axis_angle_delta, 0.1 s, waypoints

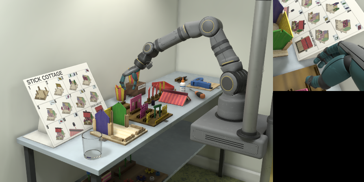R 563 82 154, -1 2 -100, 82 57 1, 30, tips 13 18 105, 18 61 105, 3 61 105. Base. Camera -380 1413 653, 53 -79 -30, -83 -56 0

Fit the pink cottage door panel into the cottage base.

position: 0.6 -2.9 -1.4; rotation: -0.04 -0.02 -1.00 11.3; gripper: 3.0; thumb: 0.0 -0.1 0.0; index: 0.0 0.0 0.1; middle: 0.0 0.1 0.0
base: 0.0 0.1 0.0
